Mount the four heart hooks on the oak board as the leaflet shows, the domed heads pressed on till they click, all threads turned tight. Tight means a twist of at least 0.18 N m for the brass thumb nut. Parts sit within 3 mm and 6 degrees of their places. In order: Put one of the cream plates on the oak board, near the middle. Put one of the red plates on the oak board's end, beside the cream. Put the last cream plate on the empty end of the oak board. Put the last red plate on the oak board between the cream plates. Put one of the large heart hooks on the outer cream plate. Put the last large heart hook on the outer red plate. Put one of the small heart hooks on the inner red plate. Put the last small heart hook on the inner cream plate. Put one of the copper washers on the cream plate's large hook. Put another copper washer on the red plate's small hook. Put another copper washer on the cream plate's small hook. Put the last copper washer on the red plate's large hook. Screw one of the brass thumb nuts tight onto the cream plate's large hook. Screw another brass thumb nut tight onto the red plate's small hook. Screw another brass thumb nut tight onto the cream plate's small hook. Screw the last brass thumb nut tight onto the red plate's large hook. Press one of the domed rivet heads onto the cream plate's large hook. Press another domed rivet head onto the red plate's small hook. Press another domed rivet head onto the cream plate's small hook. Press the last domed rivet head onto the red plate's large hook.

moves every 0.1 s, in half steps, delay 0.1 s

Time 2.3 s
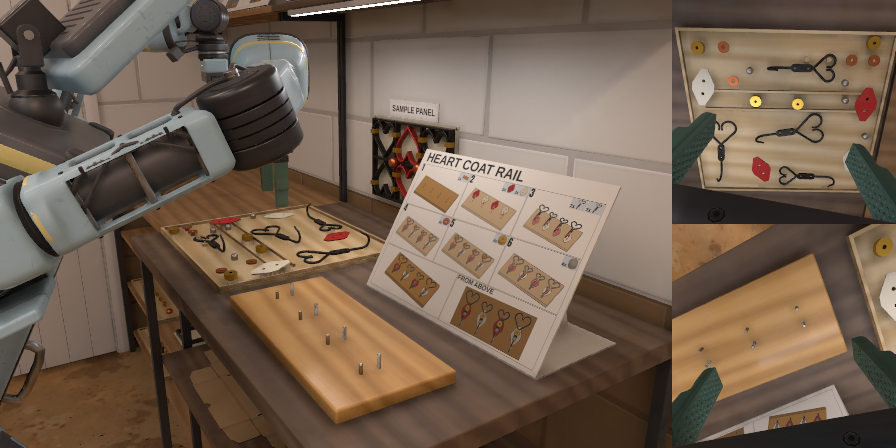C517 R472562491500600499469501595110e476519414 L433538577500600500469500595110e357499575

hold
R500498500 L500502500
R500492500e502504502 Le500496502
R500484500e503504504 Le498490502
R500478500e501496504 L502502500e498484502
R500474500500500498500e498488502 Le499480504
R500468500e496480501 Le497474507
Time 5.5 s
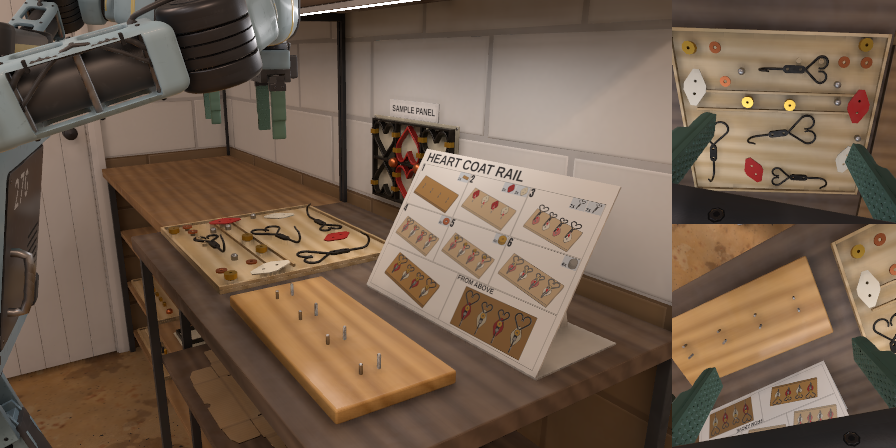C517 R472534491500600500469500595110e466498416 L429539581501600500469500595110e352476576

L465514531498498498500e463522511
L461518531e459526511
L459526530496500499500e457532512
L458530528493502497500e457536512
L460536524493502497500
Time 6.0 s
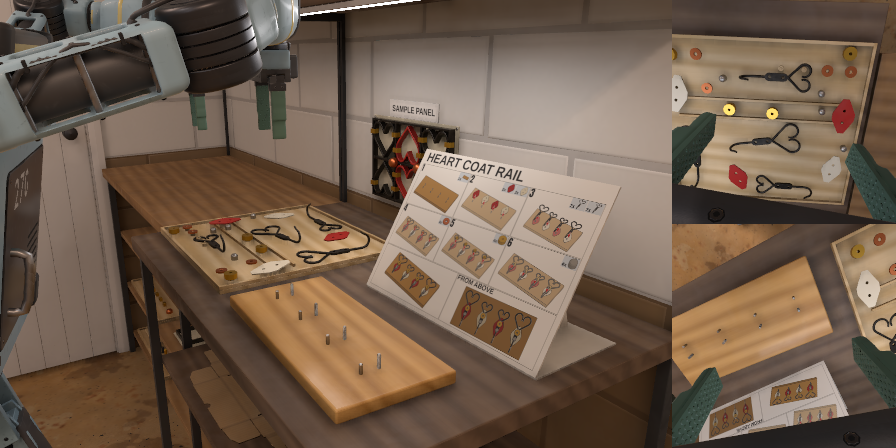C517 R472534491500600500469500595110e466498416 L418545590503600497468504595110e342482579

L462542517493504497500
L467550508491508497500
L474556501491512497500e474558513
L482560493489514498500e480564514
L491564483489518498500e490568514
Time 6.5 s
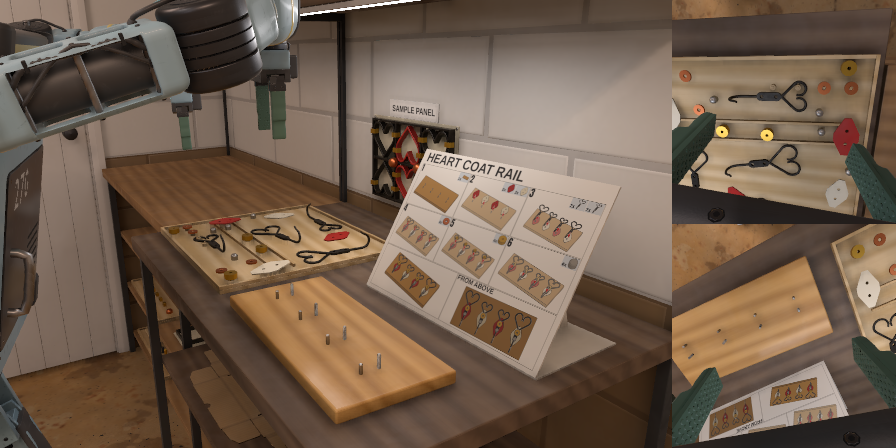C517 R472534491500600500469500595110e466498416 L410556593505599489474512596110e331497583

L501564473489520496500e498570513
L511564461489524496500e506572511
L522558453491528496500e516570511
L529554448493532495500e526570509
Re502502500 L536552443493534493500e536564508
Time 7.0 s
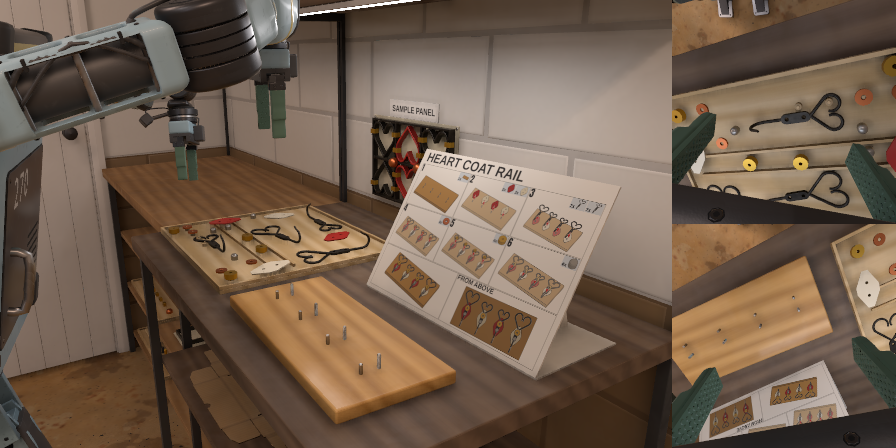C517 R472534491500600500469500595110e466498416 L412575583505597477498523597110e332516586

L541544436495538493500e544554506
L548534430497540492500e552548505
L548528430499540494500e560540503
L547524433503542493500e563532501
L547516433505542493500e565524498
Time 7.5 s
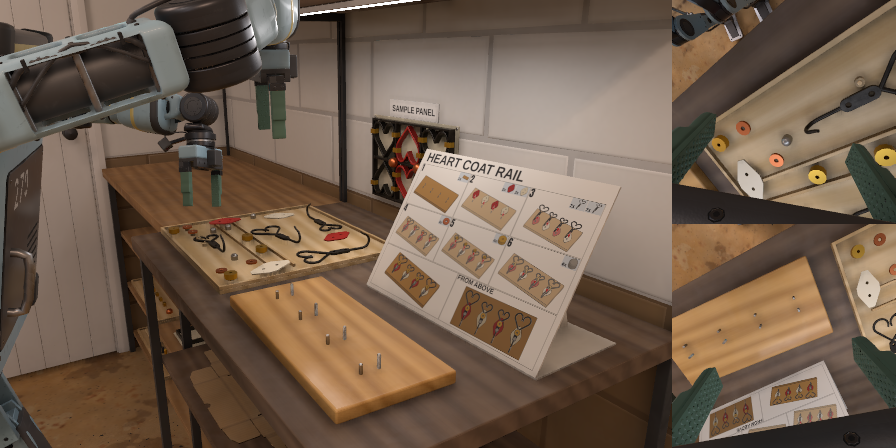C517 R472534491500600500469500595110e466498416 L424586565501596473535525590110e345531588

L545508435507542493500e566518496
L542506440507540493500e566508496
L539502444509540492500e564500494
L535498449511538494500e562494493
L530494454513534494500e557488492
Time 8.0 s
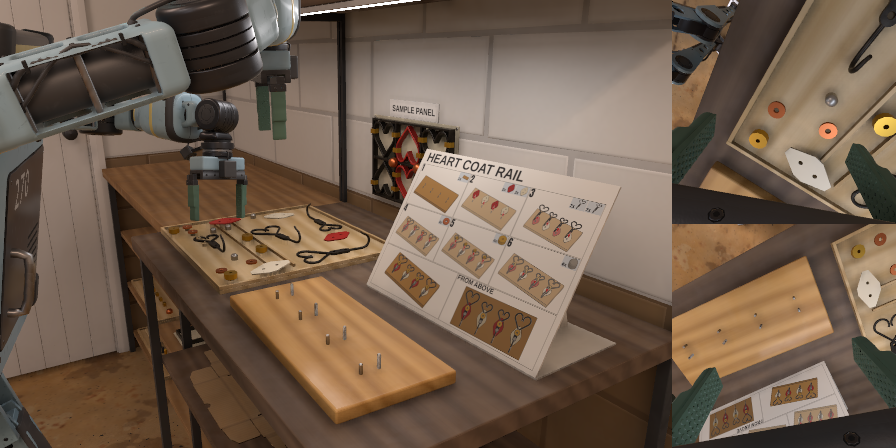C517 R472534491500600500469500595110e466498416 L436588548498598480569516571110e363534587

L525494461513532496500e553486490
L523494467513530496500e549486489
L521492472511528496500e541484491
L516494477511524496500e537484491
L515494483509520496500e533484490
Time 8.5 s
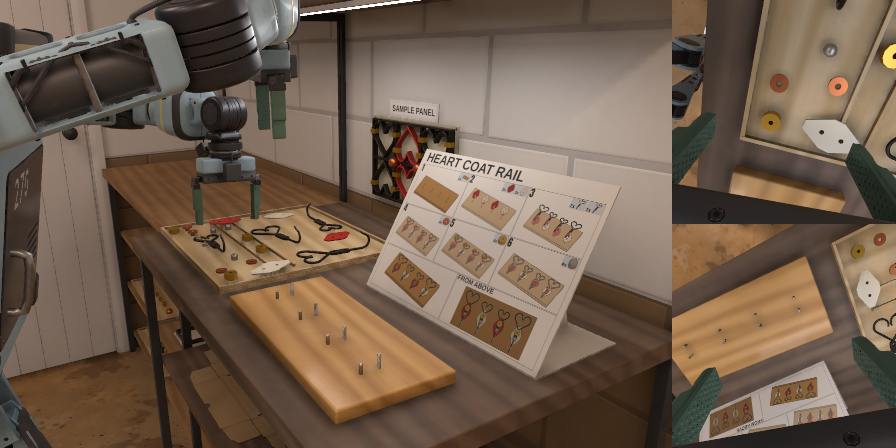C517 R472534491500600500469500595110e466498416 L442586538499600493587505549110e377531584

L512494486508516499500e525486491
L508494490508512499500e519486492
L505498493506508499500e513490496
hold
L502498498500502500500
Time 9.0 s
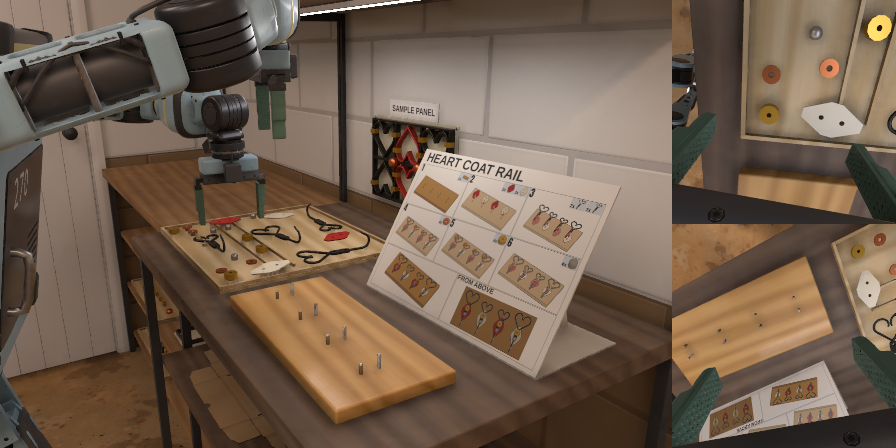C517 R472534491500600500469500595110e466498416 L445585535500600500592500538110e384527582

hold
L500500500
hold
L502502502502500500484
R501496486 L513514504503500495500
R503488463e508480464 L526530509505500493500
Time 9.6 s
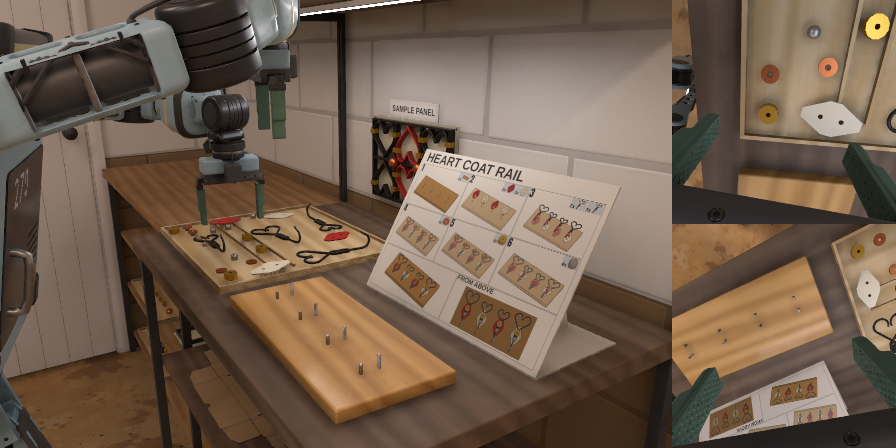C517 R472534491500600500469500595110e466498416 L445585535500600501593500538097e384527582

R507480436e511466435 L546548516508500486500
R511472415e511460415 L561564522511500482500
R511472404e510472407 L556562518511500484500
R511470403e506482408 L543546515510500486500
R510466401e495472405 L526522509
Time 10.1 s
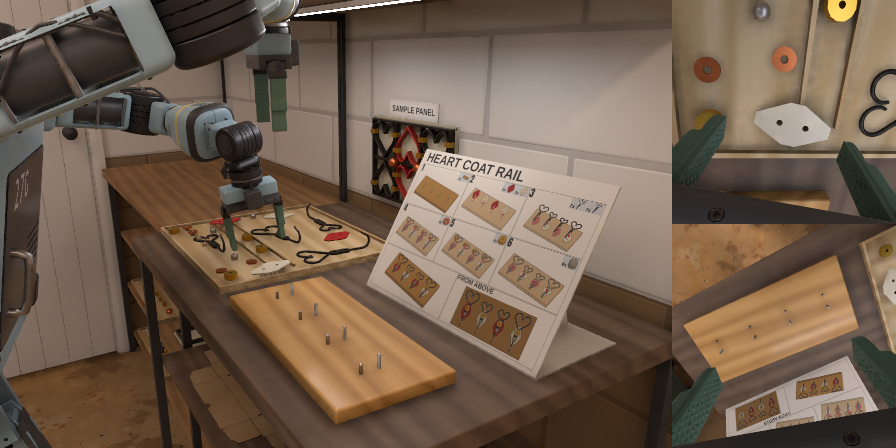C517 R474528470500600500469500595110e469491397 L458599540513599509592485537094e389533580

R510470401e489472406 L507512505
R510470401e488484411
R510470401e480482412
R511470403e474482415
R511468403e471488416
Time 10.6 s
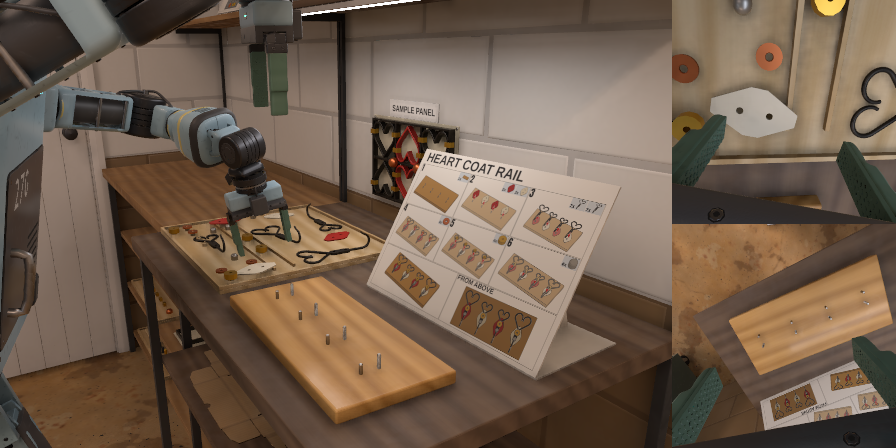C517 R478519443500600500469500595110e466485371 L460601541515598510591483537094e390534579

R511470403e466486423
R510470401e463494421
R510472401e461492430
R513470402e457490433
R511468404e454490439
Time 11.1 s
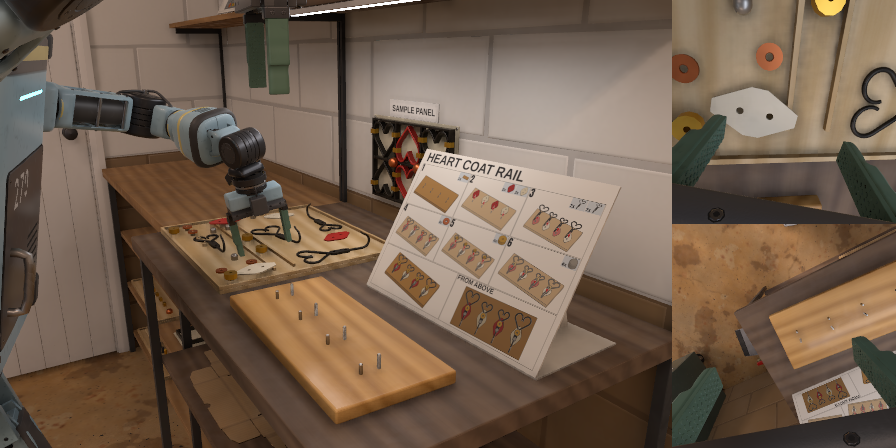C517 R481511415500600500469500595110e456483349 L460601541515598510591483537094e390534579

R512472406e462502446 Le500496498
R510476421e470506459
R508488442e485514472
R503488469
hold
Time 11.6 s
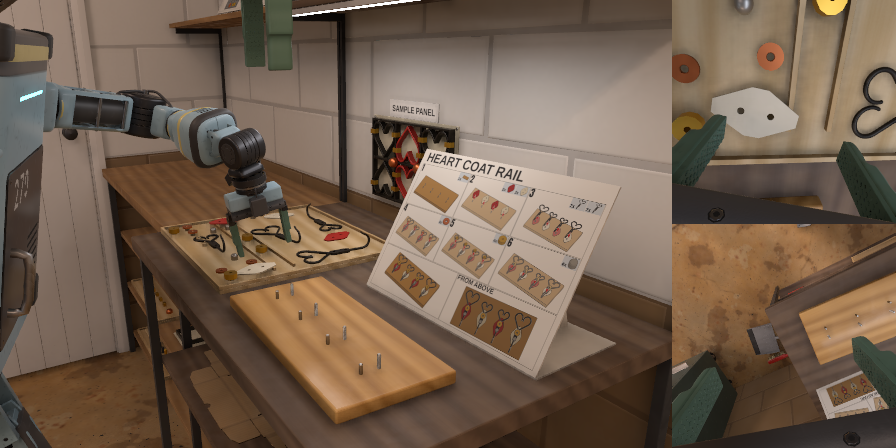C517 R483505395500600500469500595110e447484335 L460601541515598510591483537094e390534579

hold
hold
R502500500 L492512499498500502508
L482526499499500506500
L473536499498502511500
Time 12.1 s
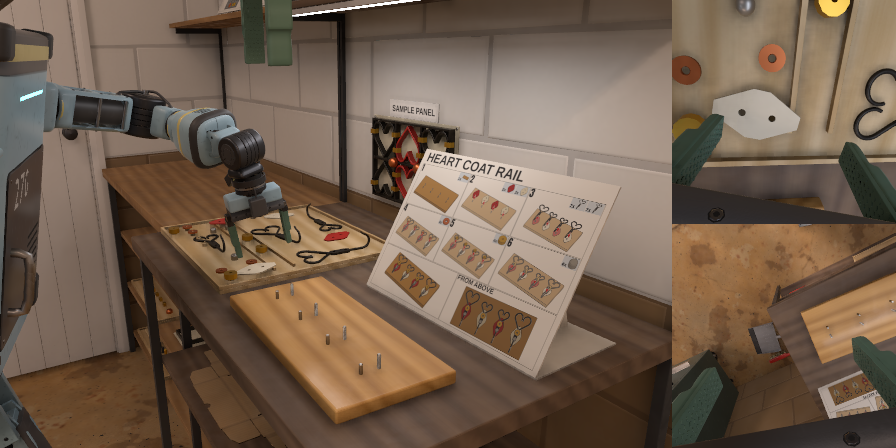C517 R483504394500600500469500595110e447484335 L459603541514599509592484537102e390534579

L471542499498502511500
L480540502499502506500
L492534503
L498520502
L500508500
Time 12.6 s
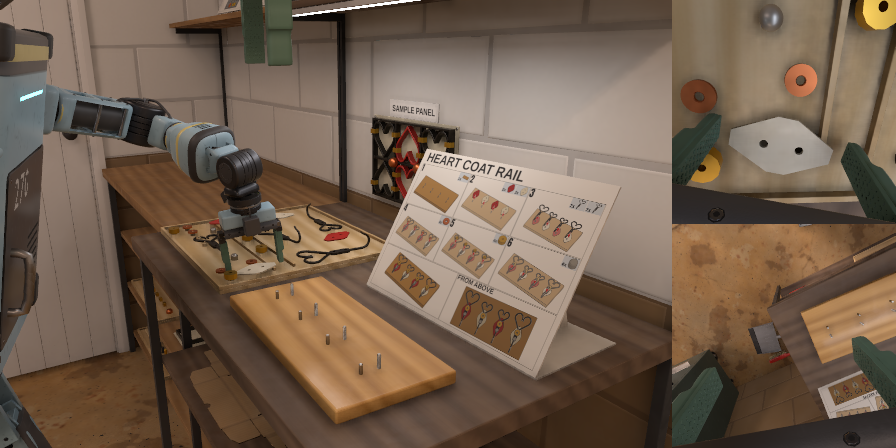C517 R483504394500600499469501595110e447484335 L454613541508599508593490536102e388538579

hold
hold
L500506500500500500473
hold
hold
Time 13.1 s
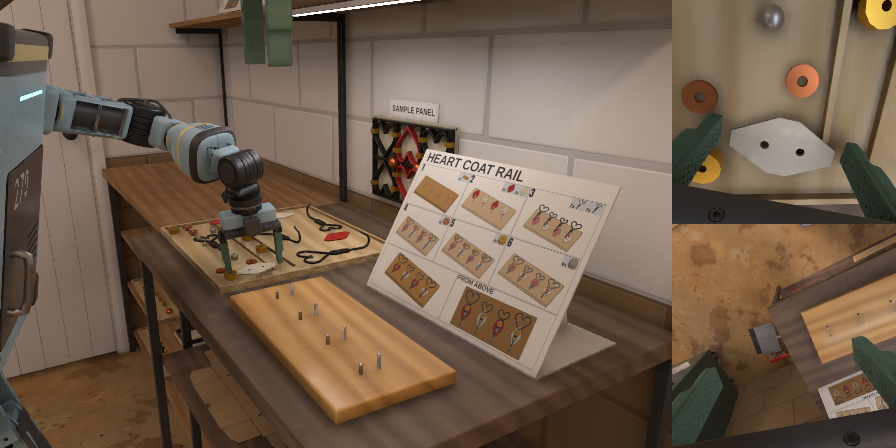C517 R483504394500600499469501595110e447484335 L453613540506600507593492536093e389539578

hold
hold
hold
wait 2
L505484495
L511468482
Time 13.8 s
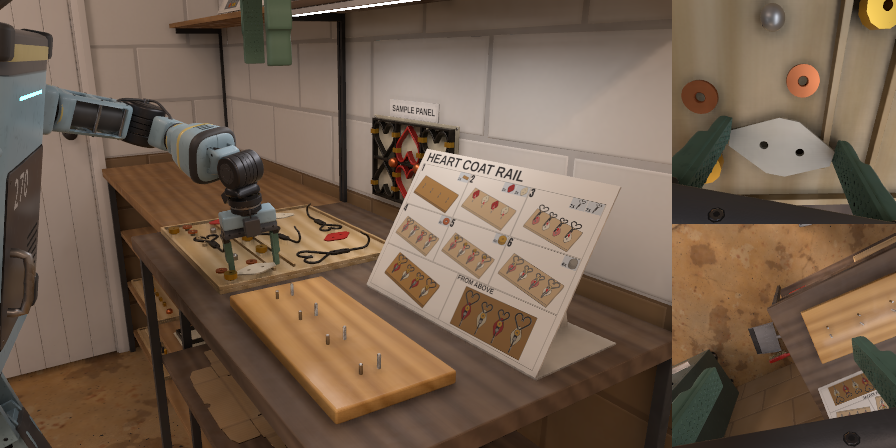C517 R483504394500600499469501595110e447484335 L454613541507600507593491536085e389539578

L524464451500498500500
L535472423498496502500e563494464
L542480409496494503500
L546482406496494503500
L544484407496494503500
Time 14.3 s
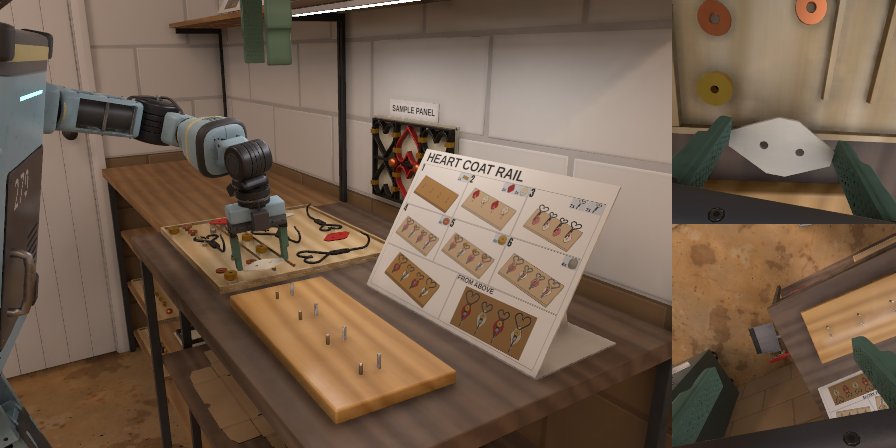C517 R483504394500600499469501595110e447484335 L461606526506600507592492538085e400537572

L544484407496494501500
L544486405496496501500
L544490405496496503500e560498426
L544492407496494503500e557496421
L544492407496494503500e550500416
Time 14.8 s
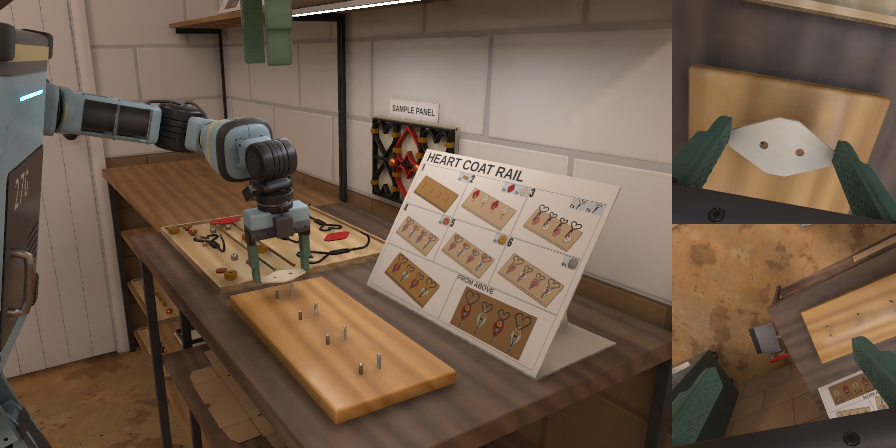C517 R483504394500600499469501595110e447484335 L473602500503600504590496543085e419539553

L542492407496494503500e545500413
L540492409496494501500e537498412
L534496429496496501500e527500426
L524500451e517500446
L510506476
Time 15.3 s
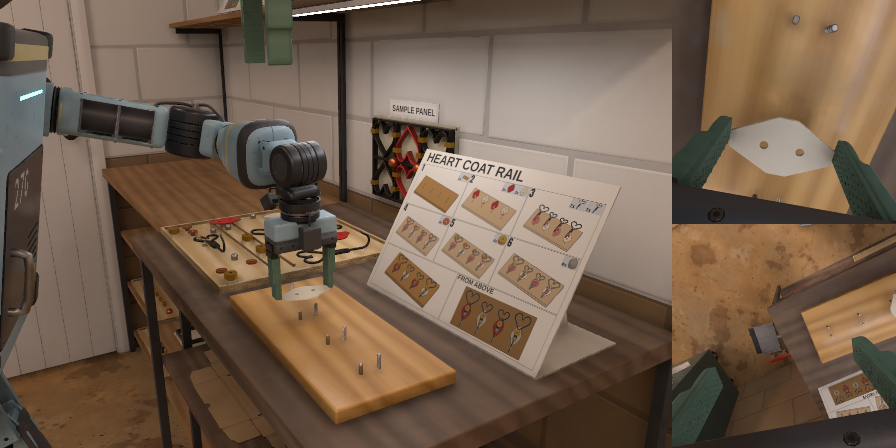C517 R483504394500600500469501595110e446483335 L485600476500600500588500548085e430538529

hold
hold
hold
L498506511
L496514521
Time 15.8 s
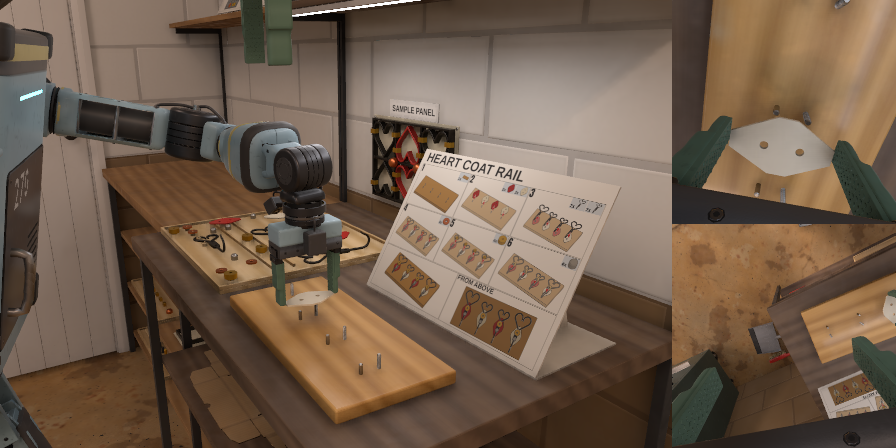C517 R483504394500600499469501595110e447484335 L486601473500600500588500548085e431539526

L494522523
L495522519
L498514511
hold
hold
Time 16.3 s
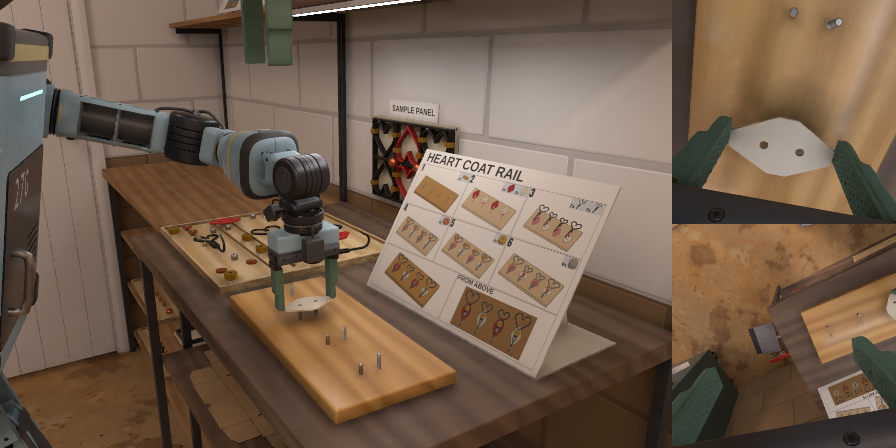C517 R483504394500600499469501595110e447484335 L485605477500600500588500548085e429541530

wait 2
L498502500
hold
L500504500
L500506500
L500506500
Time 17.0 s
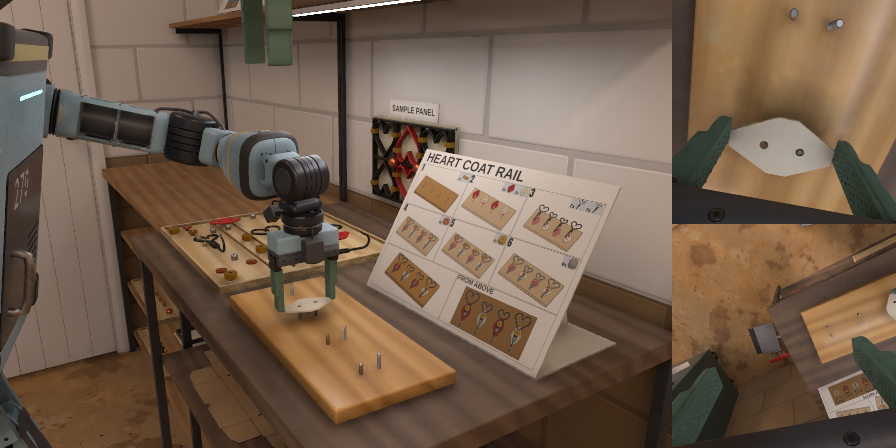C517 R483504394500600499469501595110e446484335 L485606477500600500588500548085e429541530

L500504500
L500506500
L500506500
L500504500
L500506500
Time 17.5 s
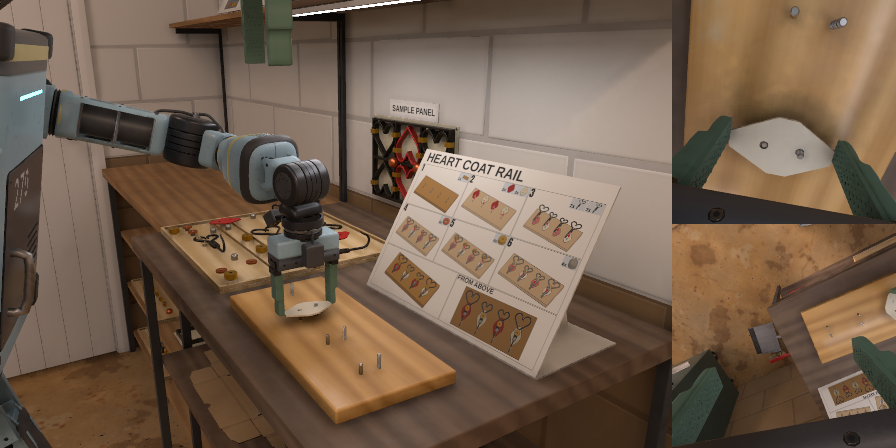C517 R483504394500600499469501595110e447484335 L485608477500600500588500548085e429542530

L500508500
L500510500
L500510500
L500510500
L500508500
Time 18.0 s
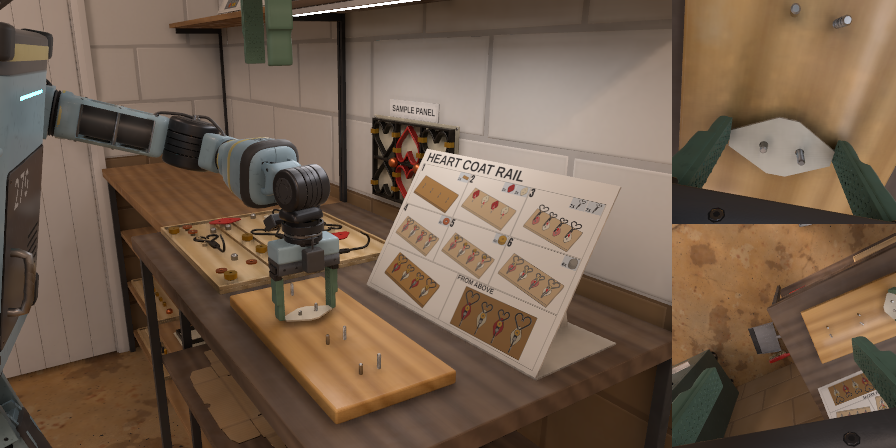C517 R483504394500600499469501595110e447484335 L485610477500600500588500548085e429544529

L500506500
L500506500
hold
hold
L500500500
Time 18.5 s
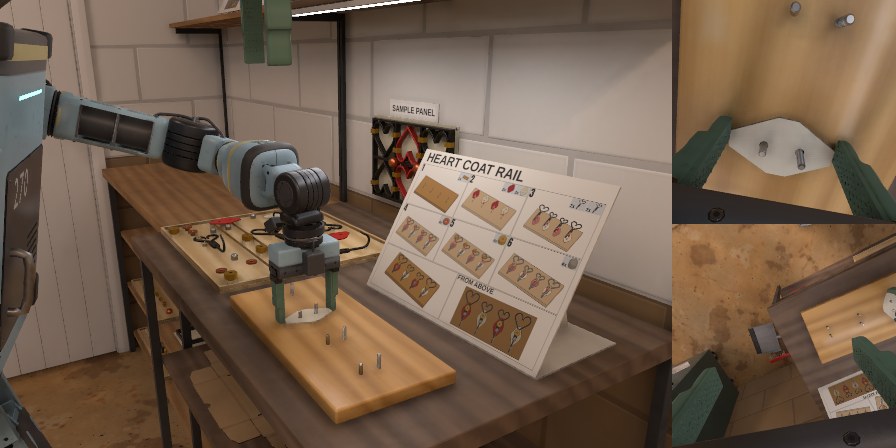C517 R483504394500600499469501595110e446484335 L485611477500600500588500548085e429544529

hold
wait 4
L500502500
hold
L500504500
hold
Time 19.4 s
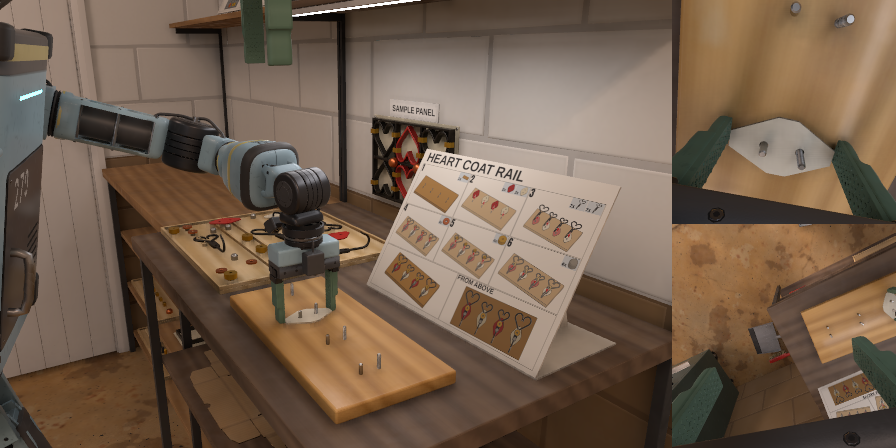C517 R483504394500600499469501595110e446484335 L485611477500600500588500548085e429544529

hold
L500506500
hold
L500504500
L500504502
L502504500
L502504498
L500504498
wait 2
L498504498
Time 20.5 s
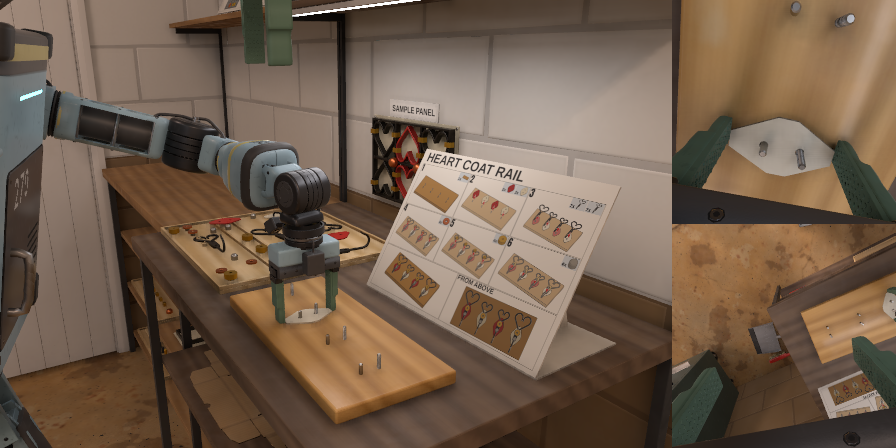C517 R483504394500600499469501595110e447484335 L485611477500600500588500548085e429544529

L496504501
hold
L498504502
L499506504
hold
L499504506
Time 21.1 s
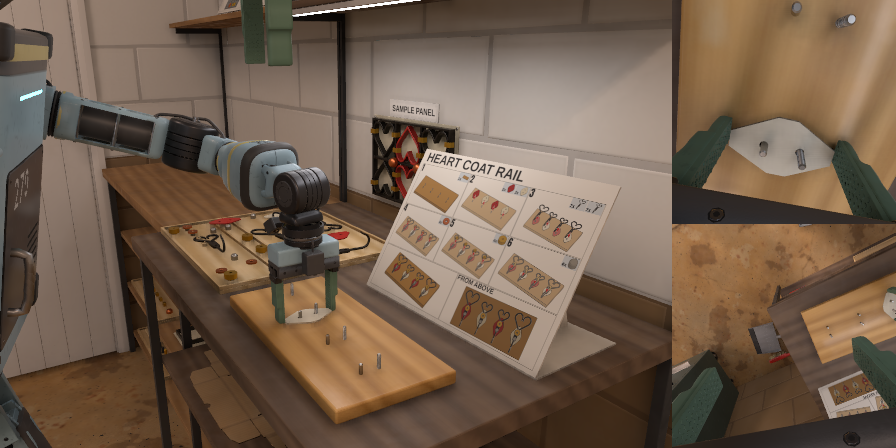C517 R483504394500600499469500595110e446484335 L485611477500600499588500548085e428544529

L501504506
L503506506
L505504505
hold
L505504503
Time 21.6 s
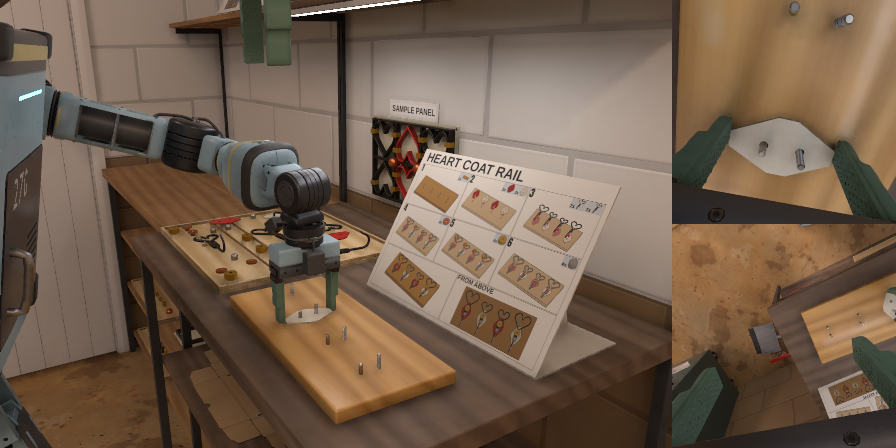C517 R483504394500600499469501595110e446484335 L485611477500600499588501548085e429544529

L504504501
L504504499
hold
L504504497
L501504496
L499504494
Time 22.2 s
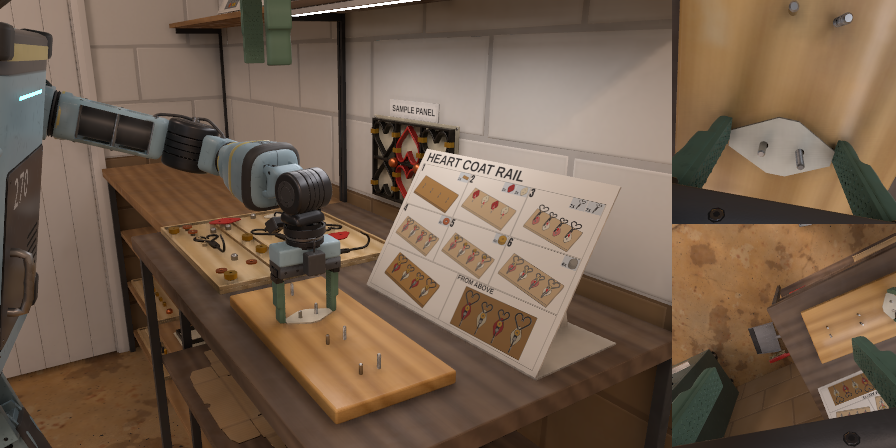C517 R483504394500600499469501595110e447484335 L485611477499600500588501548085e429544528

L497504496
L495504497
L493504495
L493506497
L491506497
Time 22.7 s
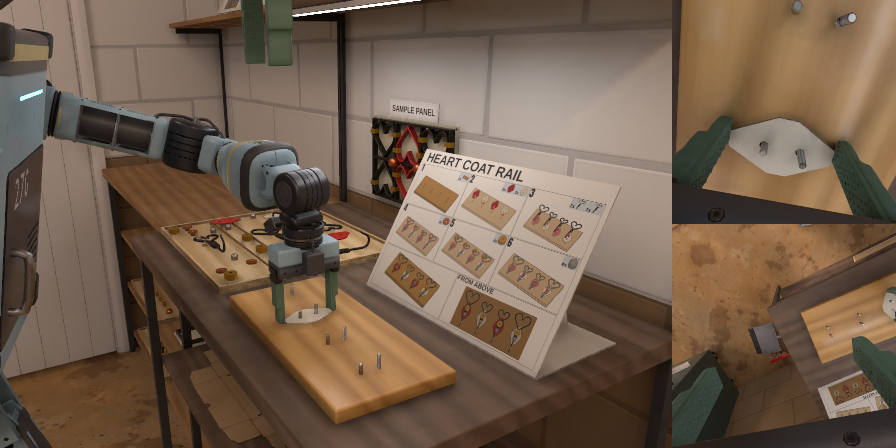C517 R483504394500600499469501595110e447484335 L485611477500600500588500548085e429544529

L492504499
L490504502
L492506501
L496506501500500502500
L500504500500498502500
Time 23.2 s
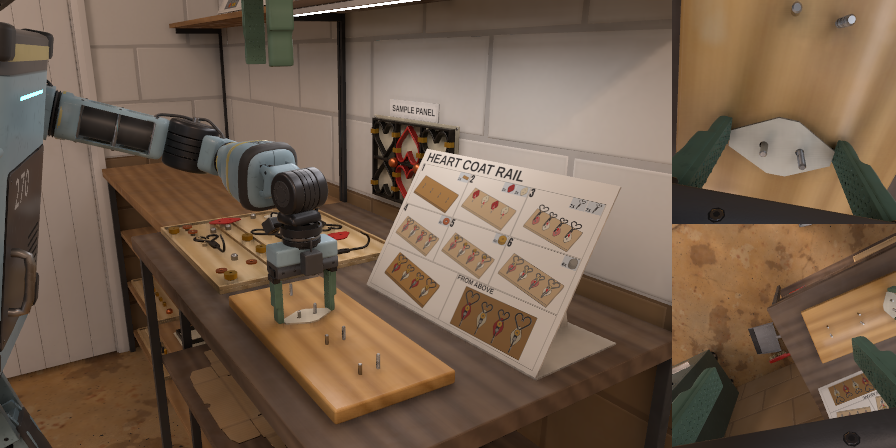C517 R484504394500600499469500595110e447484335 L484611477501600500587499549085e428545530

L502504502
hold
L502504502
L500506500
hold
L500506500502502498500
hold
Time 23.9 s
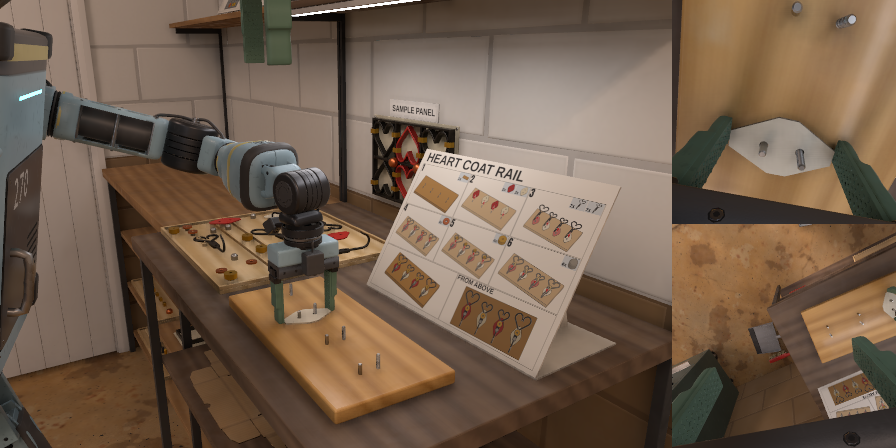C517 R483504394500600499469501595110e446484335 L484611477500600500587501549085e428545529

hold
L500504502
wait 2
L503504504
L503504506
hold
L503506506
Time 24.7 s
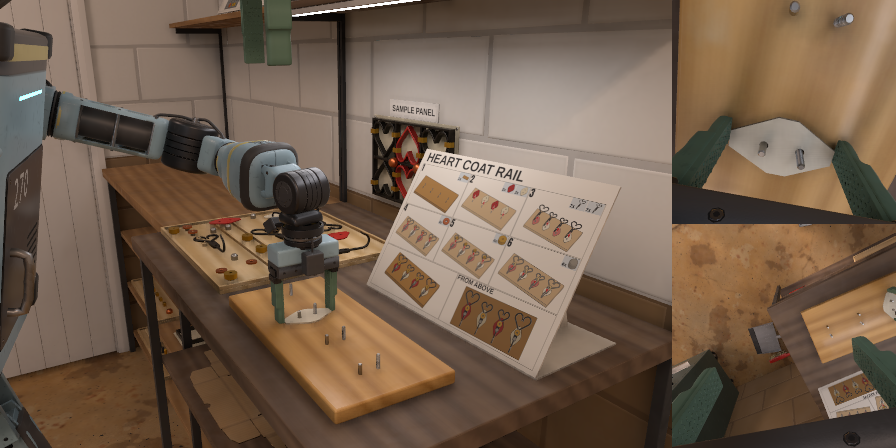C517 R483504394500600499469501595110e446484335 L485611477500600500588500548085e428545529

L505504507
L507504507
L509504506
L512504508
L512504508
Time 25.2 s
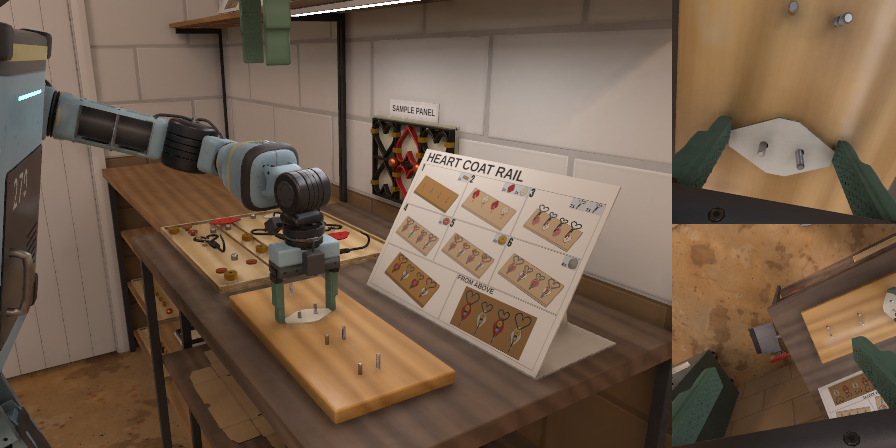C517 R483504394500600500469501595110e446484335 L485611478499600499588501548085e428545529

L507504505502500498500
L503502504
L502500502
L500498502500500500500
L500500500
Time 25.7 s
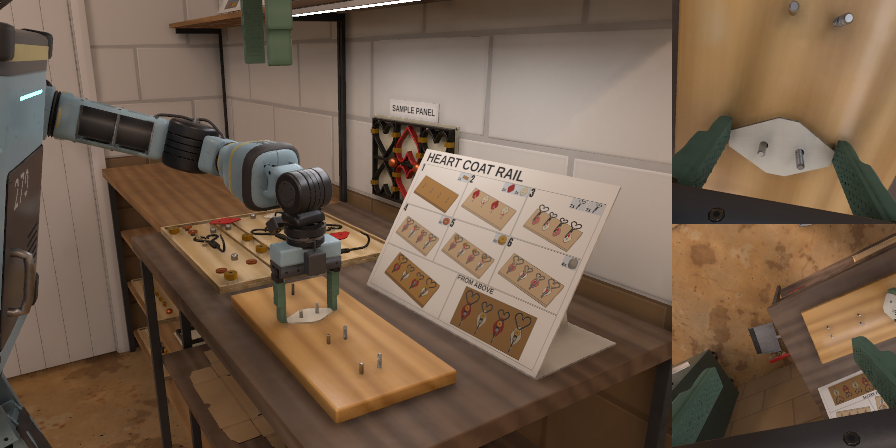C517 R483504394500600499469501595110e447484335 L485611478499600499588501548085e429545529

L498502500
L498504500
L500506500
hold
hold
L500506498
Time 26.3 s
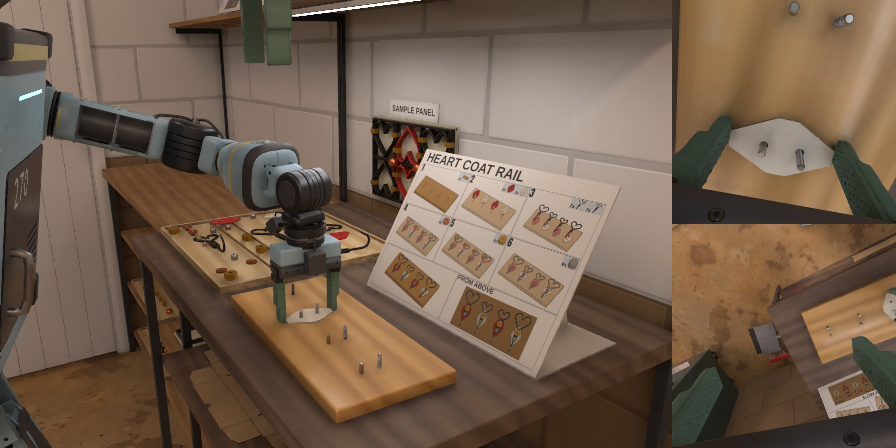C517 R483504394500600499469501595110e446484335 L485611478499600499588501548085e428545529

L502506498
L503506495
L501506494
L501504494
L501504492
L500504490
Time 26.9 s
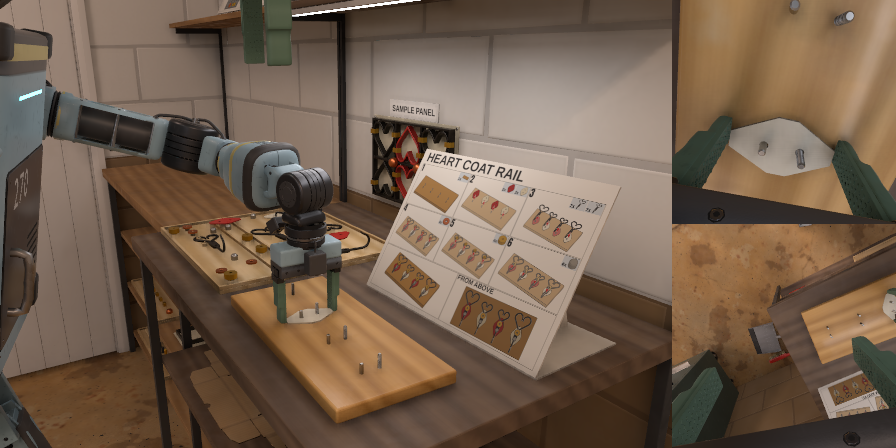C517 R483504394500600499469501595110e447484335 L485611478499600500588501548085e429545528

L500504488
L498504486
hold
L497502492500502500500
L497500496
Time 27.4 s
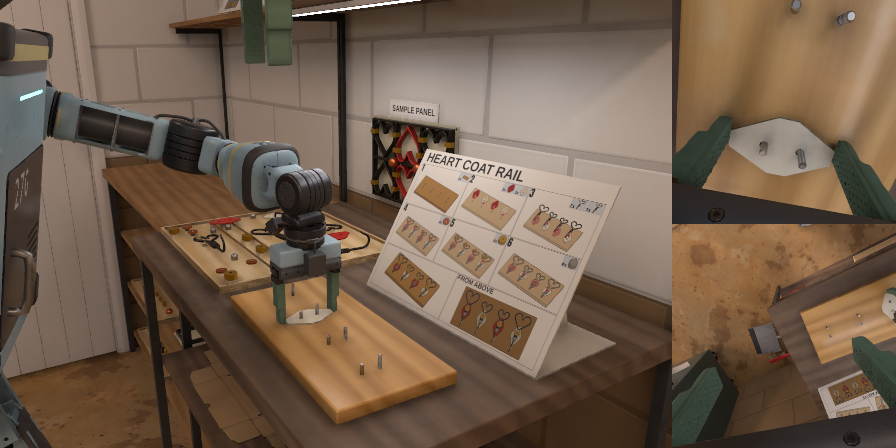C517 R483504394500600499469501595110e447484335 L485611477499600500588501548085e429545527

L498498498
L498496500
L500498500
L500502500
L500506500
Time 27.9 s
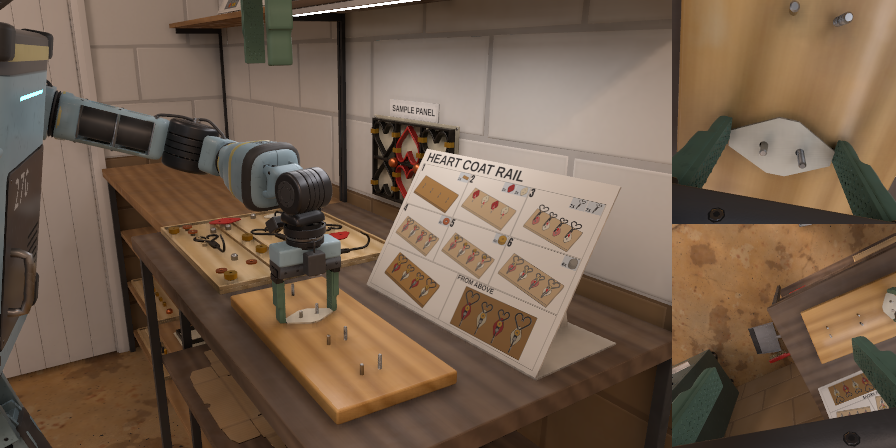C517 R483504394500600499469501595110e446484335 L485611477499600500588500547085e429544528

L500506500
L500508500
hold
L498506500
L498506498
L496506499
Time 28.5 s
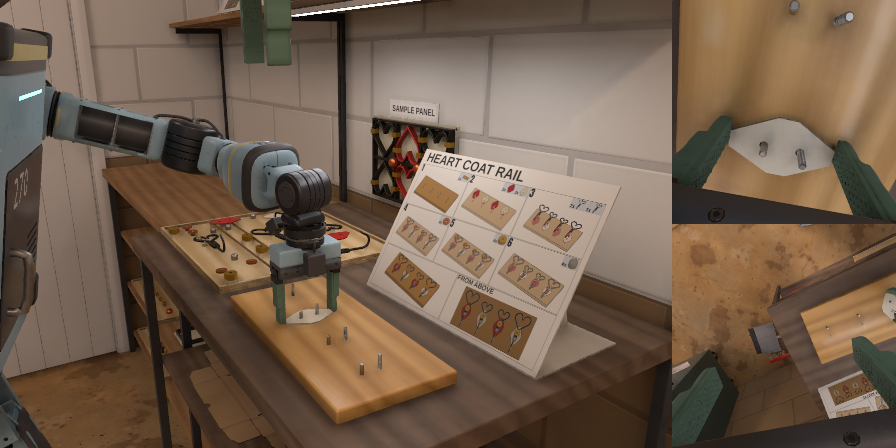C517 R483504394500600499469501595110e446484335 L485611477499600500588501547085e429545528

L494506499
L492506499
L489504498500502500500
L487506498
L488506500
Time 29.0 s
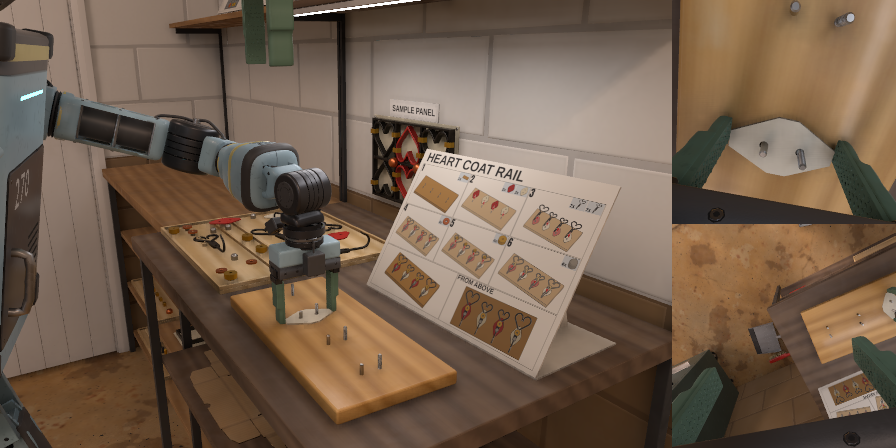C517 R484504394500600499469500595110e447484335 L485611477500600500588500547085e428545529

L492506501500500502500
L496506503500498502500
L498506502
L500506502
hold
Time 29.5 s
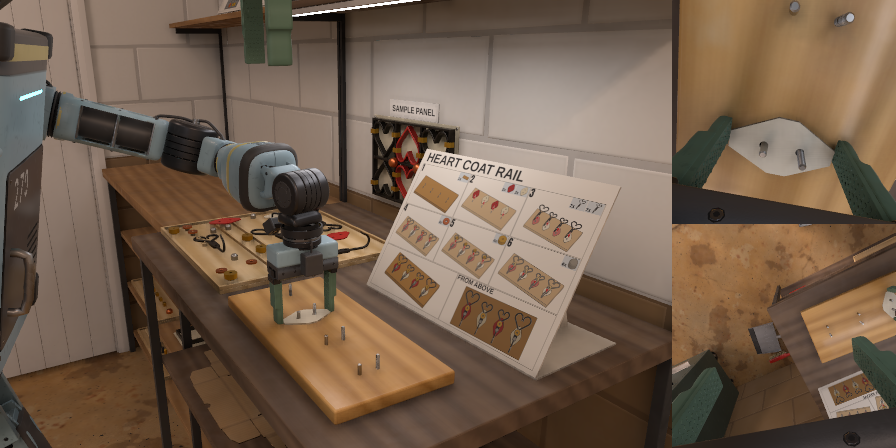C517 R483504394500600499469500595110e446484335 L484611477500600499588500548085e428545529

hold
L497506505
L497506507
L499506506502498502500
L497506509
